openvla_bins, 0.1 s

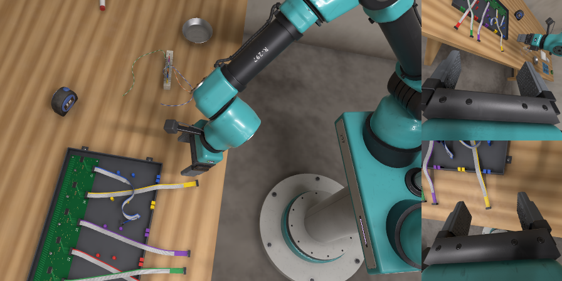R -55 36 919, -56 39 73, -12 -91 39, 77. L 178 330 688, -84 -24 48, 20 -97 -14, 94. Camera 1010, 10 -38 -92

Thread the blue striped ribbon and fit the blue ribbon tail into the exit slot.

120 137 127 130 133 138 199 128 128 128 128 128 128 255
